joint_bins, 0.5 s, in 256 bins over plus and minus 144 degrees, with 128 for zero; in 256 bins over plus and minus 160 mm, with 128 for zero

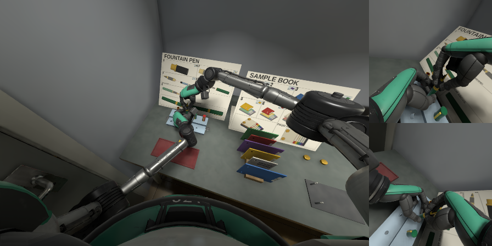R joints 73 23 -82 66 96 -53 -44, 559 -7 104, 2 -2 -100, 23 97 -2, 0, tips 15 39 124, 24 56 126, 6 51 125, -10 43 56, -22 42 51. L joints 17 4 -47 84 -50 -63 147, 555 -1 60, 77 -40 -50, -46 -89 0, 9, tips 14 -34 124, 23 -59 125, 6 -59 124, -10 -40 63, -21 -39 57. Torso joints 324. Base. Head 1 50. Camera 99 1 572, 60 1 -80, 2 -100 0

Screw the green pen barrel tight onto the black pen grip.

130 131 122 142 91 128 194 0 128 128 128 128 128 128 128 128 128 128 128 128 128 128 128 128 128 128 128 128 128 128 0 128 128 128 128 128 128 128 129 128 128 128 125 128 128 126 128 128 128 128 128 128
